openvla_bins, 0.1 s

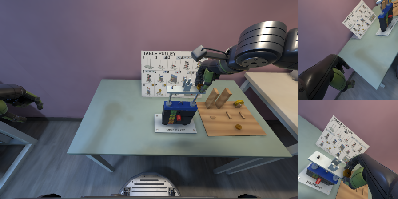R 200 -51 431, -1 67 74, 5 -74 67, 20, tips 15 29 124, 23 63 125, 6 64 125, -9 40 58, -21 40 53. L -395 43 371, 1 66 75, -43 68 -59, 23, tips 15 -20 125, 15 -74 125, 6 -43 74, -10 -40 66, -21 -39 60. Base. Head 0 49. Camera 584, 0 -66 -75

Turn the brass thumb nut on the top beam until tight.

128 128 128 128 156 159 13 128 127 128 128 129 128 128 128 128 128 128 128 128 128 128 128 128 128 128 128 128 61 128 128 128 128 128 128 128 128 128 128 128 128 128 128 128 128 128 128 128 128
